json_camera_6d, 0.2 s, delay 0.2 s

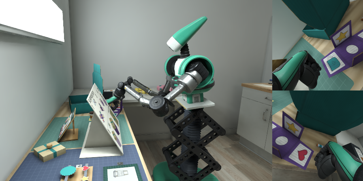R -149 105 1570, 4 98 19, -99 2 12, 0, tips 21 44 80, 17 48 124, 6 44 74, -10 40 66, -22 38 59. L -177 162 1290, 5 98 19, 99 -2 -13, 0, tips 21 -44 81, 18 -47 124, 6 -44 74, -10 -40 66, -22 -38 60. Base. Camera 454, 2 -98 -20
{"right": {"position": [-0.149, 0.105, 1.570], "rotation": [-0.111, 0.192, -0.975, -0.993, 0.021, 0.117], "gripper": 0.000, "thumb": [0.021, 0.044, 0.080], "index": [0.017, 0.048, 0.124], "middle": [0.006, 0.044, 0.074], "ring": [-0.010, 0.040, 0.066], "little": [-0.022, 0.038, 0.059]}, "left": {"position": [-0.177, 0.162, 1.290], "rotation": [0.124, -0.194, 0.973, 0.991, -0.024, -0.131], "gripper": 0.000, "thumb": [0.021, -0.044, 0.081], "index": [0.018, -0.047, 0.124], "middle": [0.006, -0.044, 0.074], "ring": [-0.010, -0.040, 0.066], "little": [-0.022, -0.038, 0.060]}, "base": [0.000, 0.000, 0.000]}

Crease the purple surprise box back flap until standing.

{"right": {"position": [-0.149, 0.126, 1.571], "rotation": [-0.116, 0.192, -0.975, -0.992, 0.021, 0.122], "gripper": 0.000, "thumb": [0.021, 0.045, 0.081], "index": [0.016, 0.048, 0.125], "middle": [0.006, 0.043, 0.075], "ring": [-0.010, 0.040, 0.066], "little": [-0.022, 0.038, 0.060]}, "left": {"position": [-0.177, 0.180, 1.297], "rotation": [0.124, -0.195, 0.973, 0.991, -0.022, -0.130], "gripper": 0.000, "thumb": [0.021, -0.044, 0.080], "index": [0.017, -0.048, 0.125], "middle": [0.006, -0.043, 0.074], "ring": [-0.010, -0.040, 0.066], "little": [-0.022, -0.038, 0.060]}, "base": [0.000, 0.000, 0.000]}
